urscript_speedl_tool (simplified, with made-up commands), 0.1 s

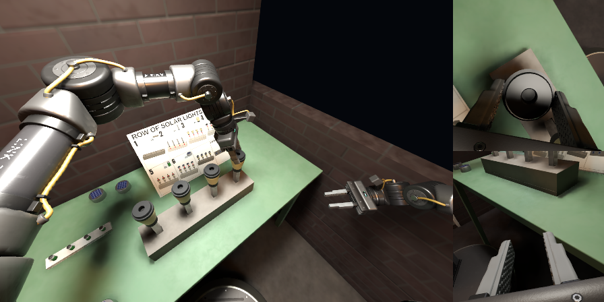R 391 567 302, -95 32 5, 2 -8 100, 35. L 39 432 412, 34 94 -4, -13 1 -99, 56. Base. Camera 666, 0 71 70, 100 0 0

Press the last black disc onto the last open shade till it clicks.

right: speedl(in_tool([0.000, 0.000, 0.000, 0.00, 0.00, 0.00]), a=5)
right: rq_move(174)
left: speedl(in_tool([-0.010, -0.006, 0.018, 0.00, 0.00, 0.00]), a=5)
left: rq_move(149)
set_base([0.000, 0.000, 0.00])
